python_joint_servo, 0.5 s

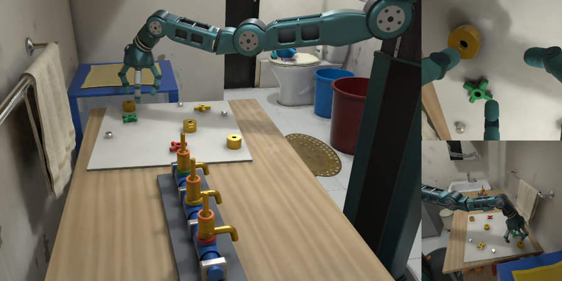R joints 45 72 31 -9 -59 -166, 553 -501 76, 6 -7 -100, -54 84 -9, 76, tips 0 -46 152, 40 23 153, -40 23 152. Torso joints 552. Base. Camera 968 602 504, -47 -75 -46, -85 53 0
arm.servo_j([0.791, 1.257, 0.540, -0.161, -1.022, -2.898])
arm.gripper.move(0.076)
arm.move_thumb(0.000, -0.046, 0.152)
arm.move_index(0.040, 0.023, 0.153)
arm.move_middle(-0.040, 0.023, 0.152)
torso.move(0.552)
base.move(0.000, 0.000, 0.000)

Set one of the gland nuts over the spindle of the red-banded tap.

arm.servo_j([0.791, 1.257, 0.431, -0.175, -0.921, -2.877])
arm.move_middle(-0.040, 0.023, 0.153)
